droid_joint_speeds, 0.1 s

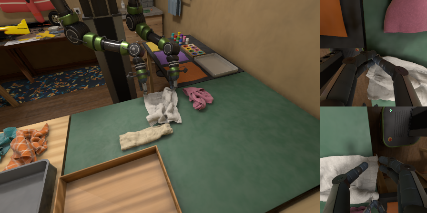R joints -56 7 77 -34 -66 -114, 378 128 47, -5 0 -100, -100 1 5, 24, tips 0 -21 146, 12 20 146, -12 20 147. L joints 23 -15 97 23 -50 140, 394 319 28, -4 0 -100, 99 -12 -4, 0, tips 0 7 144, 12 -2 146, -12 -3 146. Torso joints 752. Base. Camera 1090 9 600, -68 21 -70, 33 94 -4

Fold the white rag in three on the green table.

[0.00, 0.00, 0.00, 0.00, 0.00, 0.00, 0.81, 0.000, 0.000, 0.000, 0.000, 0.000, 0.000, 0.000, 0.000, 0.000, 0.00, 0.00, -0.02, 0.00, 0.01, -0.01, 1.00, 0.000, 0.000, 0.000, 0.000, 0.000, 0.000, 0.000, 0.000, 0.000, 0.000, 0.000, 0.000, 0.00]
